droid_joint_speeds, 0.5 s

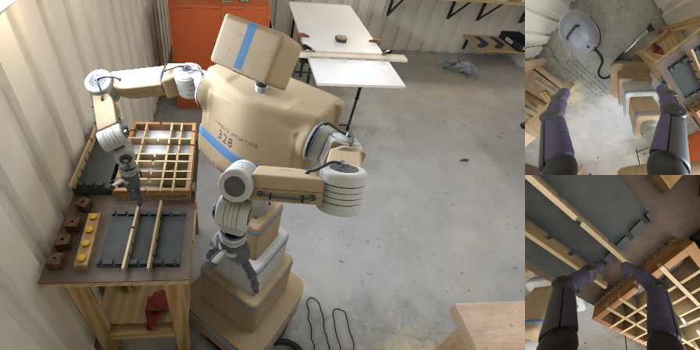R joints 78 58 -105 119 -71 -17 -110, 282 -346 102, 0 0 -100, -19 -98 0, 24, tips 0 -21 146, 0 20 146. L joints 118 24 -106 96 -83 25 -111, 404 211 336, 0 0 -100, 0 -100 0, 126, tips 0 75 146, 0 -74 147. Torso joints 628. Base. Camera 779 495 1137, -62 -37 -69, -58 81 8

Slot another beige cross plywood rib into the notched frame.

[0.14, -0.50, -0.07, -0.50, 0.04, 0.21, -1.23, 0.81, 0.000, 0.000, 0.000, 0.000, 0.000, 0.000, 0.00, 0.00, 0.00, 0.00, 0.00, 0.00, 0.00, 0.00, 0.000, 0.000, 0.000, 0.000, 0.000, 0.000, -0.001, 0.000, 0.000, 0.000]
